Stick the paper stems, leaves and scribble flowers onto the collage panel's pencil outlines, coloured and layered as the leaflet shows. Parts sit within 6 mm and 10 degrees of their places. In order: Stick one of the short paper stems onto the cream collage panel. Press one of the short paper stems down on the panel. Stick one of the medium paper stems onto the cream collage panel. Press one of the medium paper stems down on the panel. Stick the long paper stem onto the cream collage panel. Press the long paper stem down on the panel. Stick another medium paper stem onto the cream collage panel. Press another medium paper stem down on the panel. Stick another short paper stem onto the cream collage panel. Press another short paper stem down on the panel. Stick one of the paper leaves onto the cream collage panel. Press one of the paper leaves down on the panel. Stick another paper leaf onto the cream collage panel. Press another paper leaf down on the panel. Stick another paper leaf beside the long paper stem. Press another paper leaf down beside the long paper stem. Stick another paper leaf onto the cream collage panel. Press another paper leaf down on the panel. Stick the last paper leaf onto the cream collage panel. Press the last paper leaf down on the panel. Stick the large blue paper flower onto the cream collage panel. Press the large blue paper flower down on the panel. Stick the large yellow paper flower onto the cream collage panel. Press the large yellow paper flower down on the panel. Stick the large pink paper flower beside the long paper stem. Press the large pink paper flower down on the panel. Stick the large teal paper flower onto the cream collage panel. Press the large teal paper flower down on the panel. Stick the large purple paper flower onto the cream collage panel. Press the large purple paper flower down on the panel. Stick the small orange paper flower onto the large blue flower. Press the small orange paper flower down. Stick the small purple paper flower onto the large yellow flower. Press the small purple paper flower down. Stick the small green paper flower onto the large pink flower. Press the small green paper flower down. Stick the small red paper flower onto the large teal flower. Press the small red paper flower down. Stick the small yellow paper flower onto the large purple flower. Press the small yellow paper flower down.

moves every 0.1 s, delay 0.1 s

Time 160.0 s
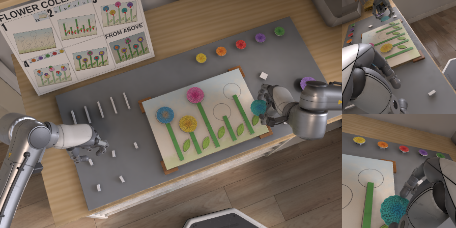C571 R566753338471596501505501600029t514519623i517580624m507548570r489545563e670695312 L445732295511596474409500459009t517467622i518431624m507453580r489457571e405685215

R450501498501507500500
R452505498500507500500
R461510498500508500500
R472514499501508500500
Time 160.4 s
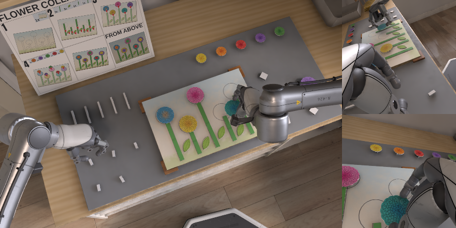C571 R546754338471596504515501599028t514519623i517580623m507547571r489545563e645699325 L444732295511596474409500459009t517467622i518431624m507453580r489457571e405685215

R486514499501506500500
R496512499500504500500
R501508499500502500500
R501505499
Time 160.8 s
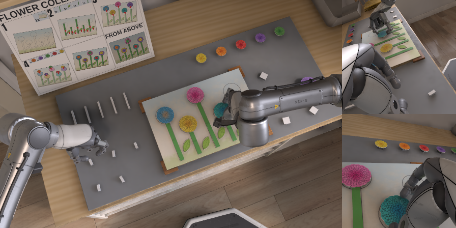C571 R541760338472596506523501597028t514519623i517580623m507547571r489545563e633704329 L445732295512596474409500459009t517467622i518431624m507453580r489457571e405685215

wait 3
Rt500502500i500498500
Rt500500501i500500501
R501499500t500499501i500501500
R501496500
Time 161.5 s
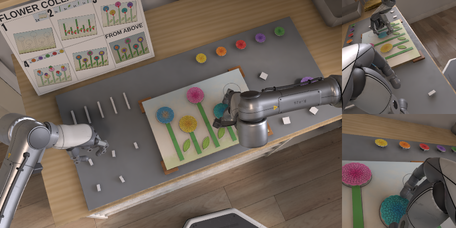C571 R541760338472596506523500597028t514519623i516581624m507547571r489545563e633705329 L444732295512596474409500459009t517467622i518431624m507453580r489457571e405685215

R501492500t500498501i500502499
R501488500t500498502i500504502m500500501r500500501
R502490506t499493505i500507506m500500505r500499504
R502495513t499494506i500507507m500500506r500499506
